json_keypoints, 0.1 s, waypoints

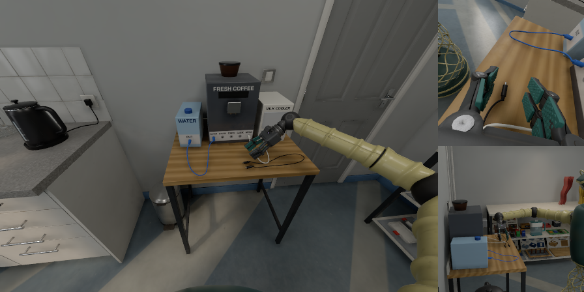R 749 -164 79, -17 75 -64, 97 23 1, 56. Camera 138 0 536, 82 0 -57, 1 -100 0
{"arm": {"points": [769.7, -254.0, 155.5, 712.5, -172.8, 78.2, 786.2, -155.2, 79.3]}}

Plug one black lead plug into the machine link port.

{"arm": {"points": [770.3, -252.8, 155.1, 712.4, -172.2, 77.8, 785.9, -154.0, 78.7]}}
